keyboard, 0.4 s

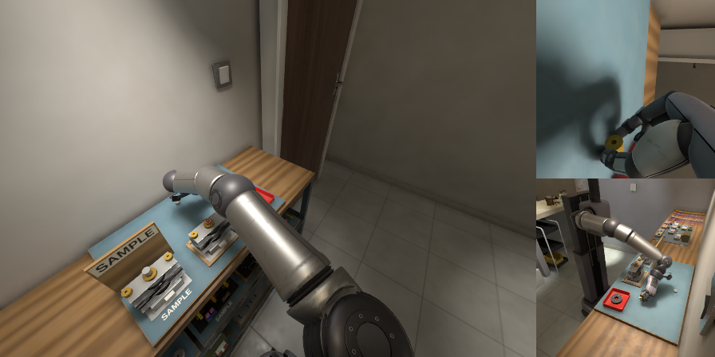R -163 550 495, 56 81 -17, 29 0 96, 8, tips 13 24 104, 13 52 105, 5 37 62, -9 34 55. Base. Camera 584, 0 67 74, 100 0 0

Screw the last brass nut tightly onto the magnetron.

> r5 w1 i1 j3 x8 thumb 0 4 -1 index 1 -2 0 middle 0 0 -4 ring 0 0 -3
